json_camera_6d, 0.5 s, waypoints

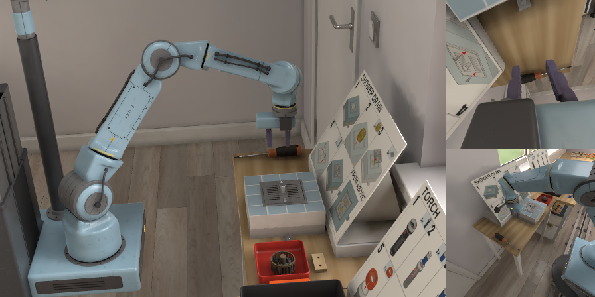R 172 -18 1958, 5 87 49, -100 2 7, 38. Base. Camera 1078, -5 -87 -49
{"arm": {"position": [0.172, -0.018, 1.958], "rotation": [-0.049, 0.495, -0.868, -0.997, 0.023, 0.070], "gripper": 0.038}, "base": [0.000, 0.000, 0.000]}

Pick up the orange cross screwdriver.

{"arm": {"position": [0.178, -0.056, 2.050], "rotation": [0.877, 0.196, -0.439, -0.478, 0.456, -0.751], "gripper": 0.044}, "base": [0.000, -0.001, 0.000]}
